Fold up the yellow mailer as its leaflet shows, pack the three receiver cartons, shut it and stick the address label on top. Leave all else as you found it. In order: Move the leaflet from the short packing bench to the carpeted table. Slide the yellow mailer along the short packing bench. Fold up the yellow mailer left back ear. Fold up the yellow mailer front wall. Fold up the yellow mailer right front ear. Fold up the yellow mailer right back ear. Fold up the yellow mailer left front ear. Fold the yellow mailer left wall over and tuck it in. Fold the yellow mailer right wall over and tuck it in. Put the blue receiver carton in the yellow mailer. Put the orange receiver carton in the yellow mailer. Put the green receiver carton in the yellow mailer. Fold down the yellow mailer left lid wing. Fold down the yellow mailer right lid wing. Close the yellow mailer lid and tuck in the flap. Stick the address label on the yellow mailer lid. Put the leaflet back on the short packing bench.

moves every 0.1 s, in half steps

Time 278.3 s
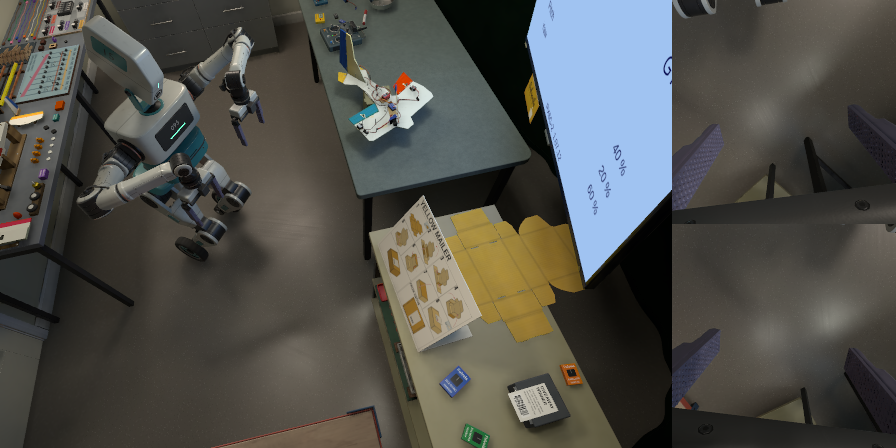C559 R360798441500600500541500591128e291741415 L393789532500600500541500591128e385733606

hold
R500496500 L500496500
R500486500e500486500 L500486500e500486500
R500472500e500472500 L500472500e500472500
R500460500e500462500 L500460500e500462500
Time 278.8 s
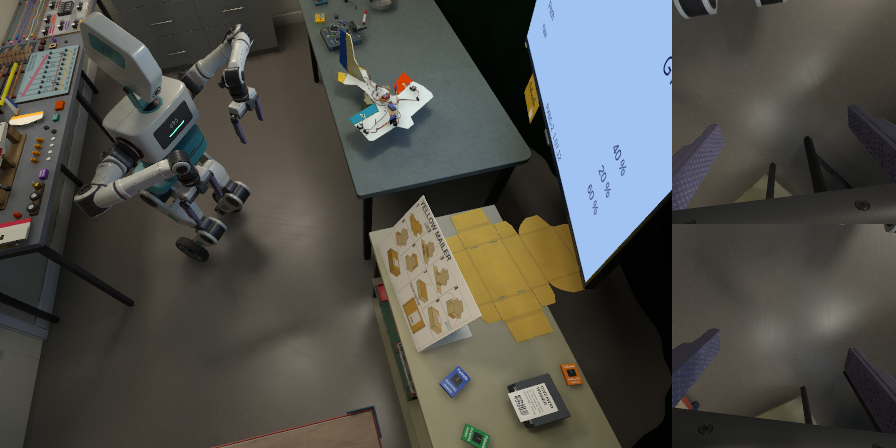C559 R360793441500600500541500591128e291738415 L393785532500600500541500591128e385730605

R500452500e500458502 L500452500e500458498
R500452500e500456502 L500452500e498456498
R500458500e500460500 L500458500e500460500
R500462500e500460500 L500462500e500460500
R500462500e500460500 L500462500e500460500
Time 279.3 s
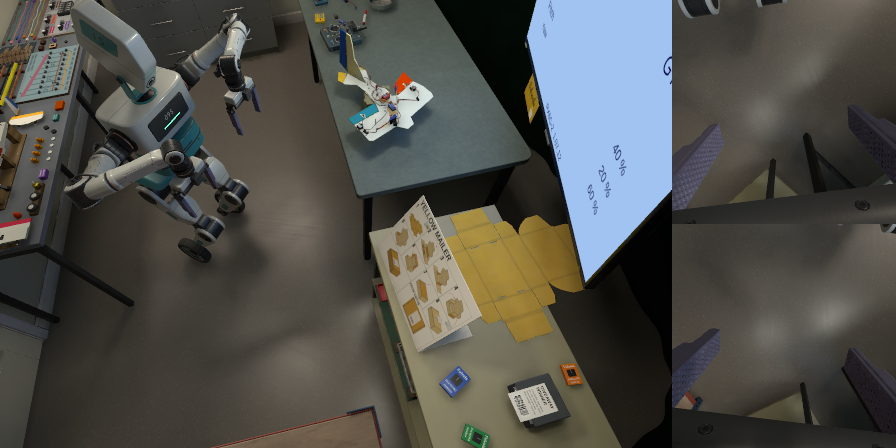C559 R360781441500600500541500591128e291727415 L393773532500600500541500591128e385719605

R500460502e500460500 L500460500e500460500
R500460500e500460500 L500460500e500460500
R500460500e500460500 L500460500e500460500
R500462500e500462500 L500462500e500460500
R500462500e500462500 L500462500e500462500
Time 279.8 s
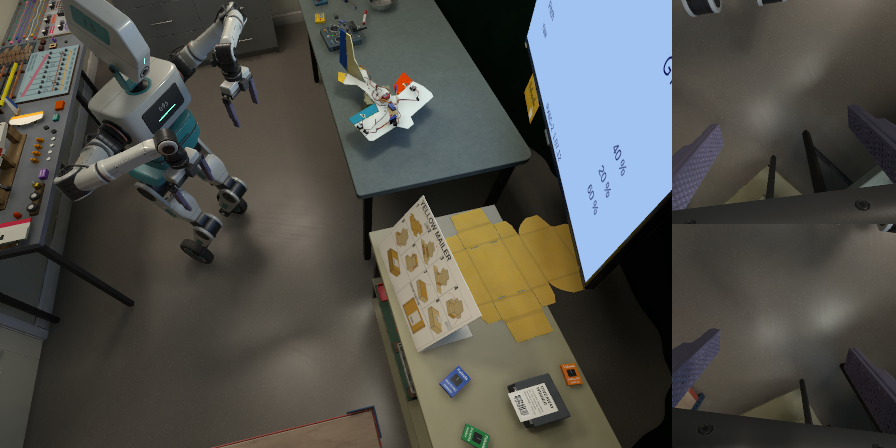C559 R360770441500600500541500591128e291716415 L393762532500600500541500591128e385708605

R500464500e500462500 L500462500e500462500
R500462500e500462500 L500462500e500462500
R500466500e500464498 L500466500e502464500
R500474500e500466498 L500474500e502466502
R500486500e500478498 L500488500e502478502
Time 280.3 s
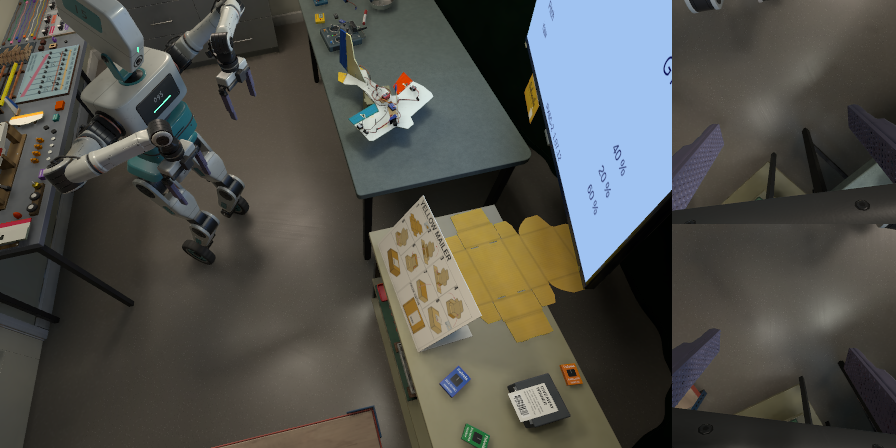C559 R361761442500600500541500591128e291706415 L393753532500600500541500591128e385697605

hold
hold
hold
hold
L507496505499486506494
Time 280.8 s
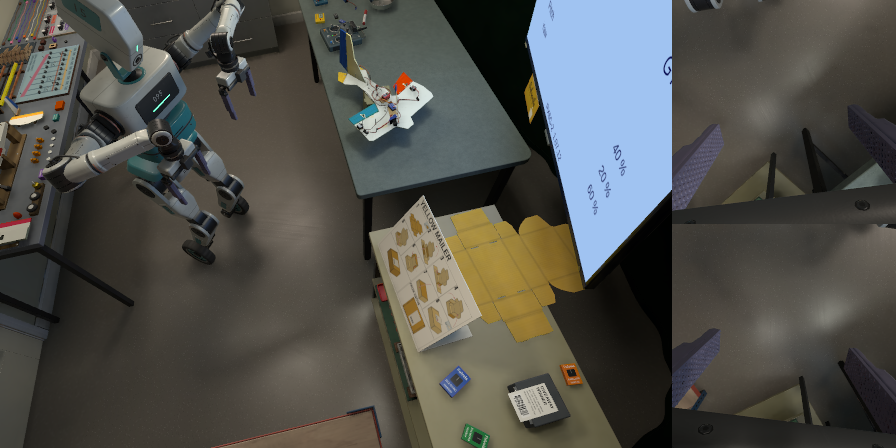C559 R360761441500600500541500591128e291705414 L393753532500600500540500592128e385697606

R505498505500500498500 L511494508500472512489
R527492538492506489500 L514494510500466514500
R548484571484512478500 L514494510500464512492
R559478588481514473500 L514494512498464512500
R561478589483514472500e549452553 L514494510498466512495
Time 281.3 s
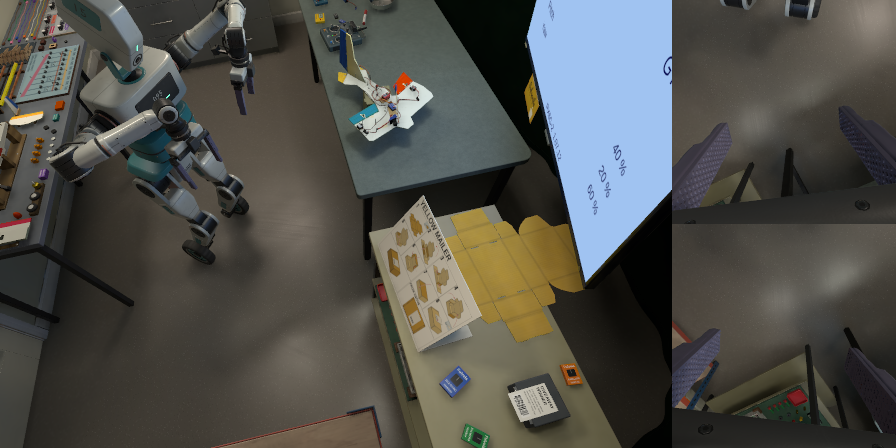C559 R371758457515598488549503587128e298699420 L397752535487599497508504600106e386698607

R563480587483514472500e553450564 L515494508498466512500
R561480585483516472500e557454574 L513494508500466514494
R559480588483514472500e556458582 L514494510500466514500
R561478587483514472500e556462592 L515492508498466512494
R561478587483514472500e553466603 L515492508498466512500
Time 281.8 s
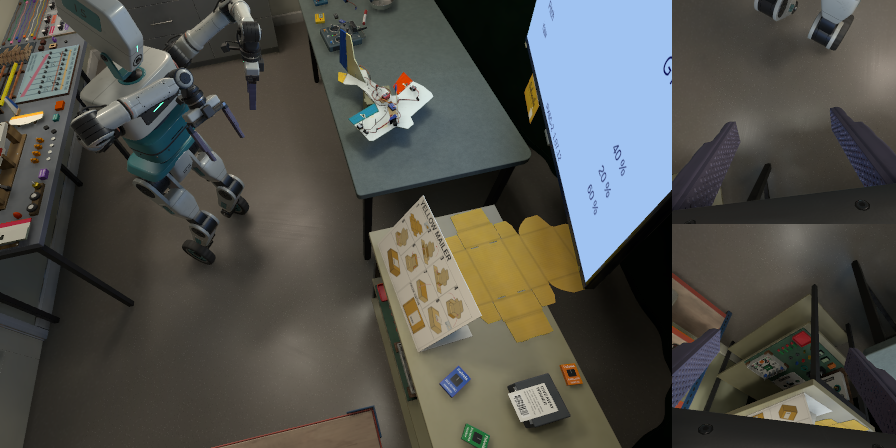C559 R388752480536588468562504579128e314687442 L401750537477597490475504597093e386700610

R559478588483514472500 L515494508500466512495
R559478586483514472500 L513494508500466512500
R554480580486512474500 L515494508498466512494e500502510
R532488549491506483500 L515492506498466514500e498500511
R511496516 L515492506498466514495
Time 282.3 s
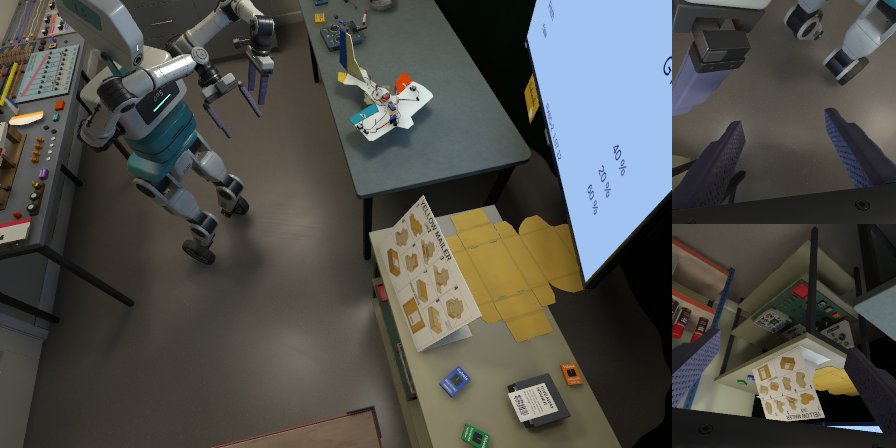C559 R401748499548574453570500572128e325683470 L405748539469593481445499583077e386701612

L515492504500466512500
R500500498 L515494506500466512494
L518494509498468512500
L518494509498466512494
L517494505500466512500
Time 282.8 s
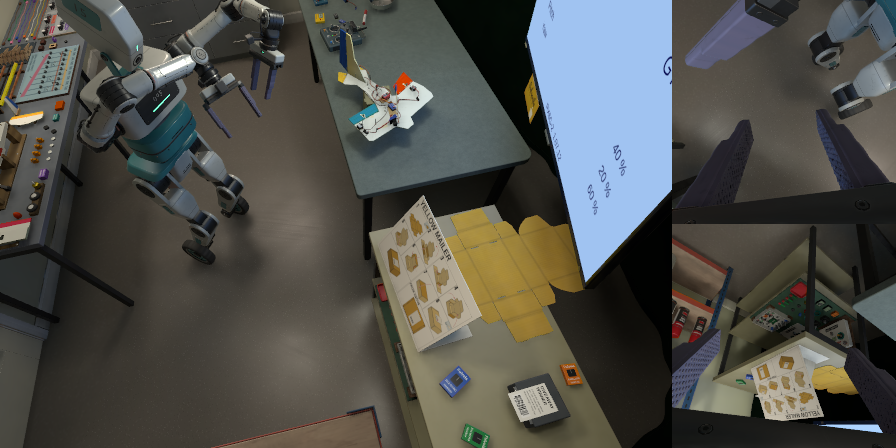C559 R401748498548574454569500572128e325683470 L410746541466589469421491561065e385703617

L517492505500466514495
L517492505498466514500
L517494507498468512500e492500515
L511498506499482506500
L502498502500494502500
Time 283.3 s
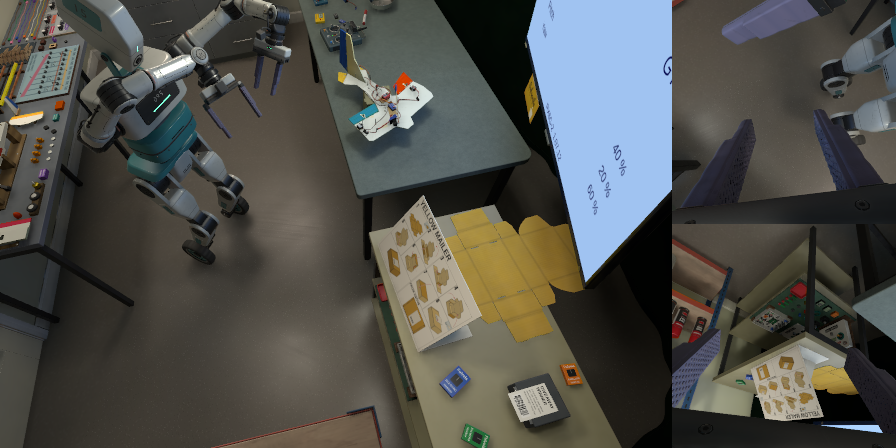C559 R401748498548574454569500572128e325683469 L413745542466585460410483540060e384704620

hold
L500500498
hold
B503500496
B508500488
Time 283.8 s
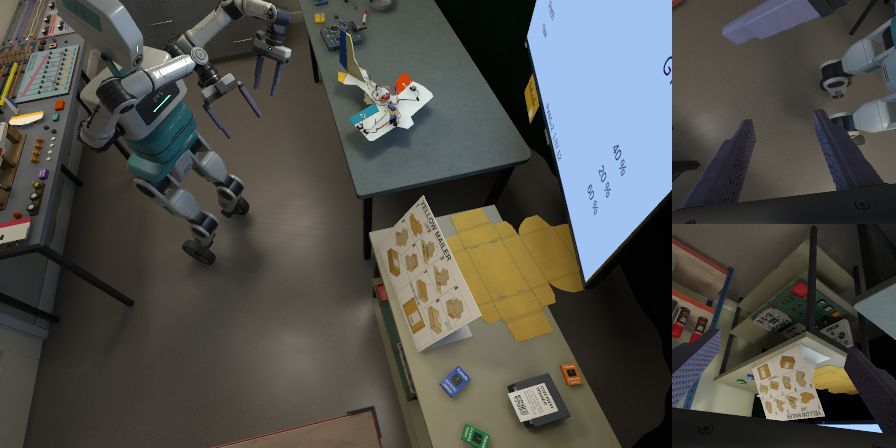C559 R401747497548574453570500571128e325683469 L414745541466585461410483541060e385704619

B515500480
B521499472
R502502498 B526499464
B531499456
R499500496500502500500 L500500498 B536499449
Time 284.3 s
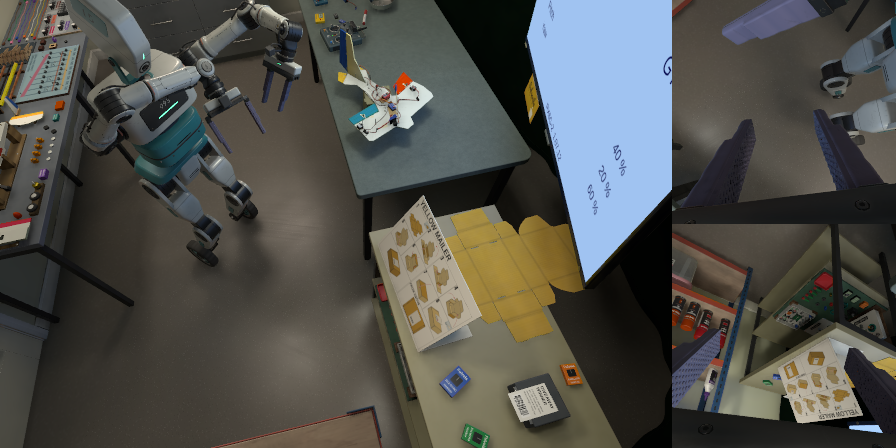C559 R406747476541574447579500561128e327683459 L425745517461585466417483553060e404704601

B541498443
L501500496 B545497437
L499500496 B548497432
B551497428
B554496425
